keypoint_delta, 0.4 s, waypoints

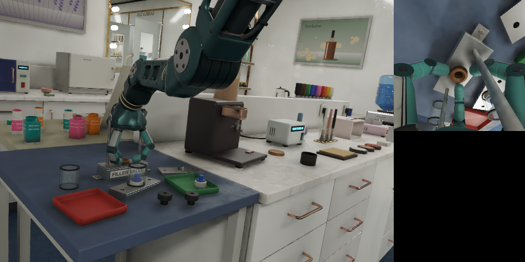R -164 246 795, 0 100 0, 70 0 -71, 37, tips 0 -27 137, 23 13 136, -23 14 136. Camera 1160, 2 18 98, 99 -11 0

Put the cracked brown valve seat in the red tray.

R500506500503500497497500504t500502500i498499500m502499500
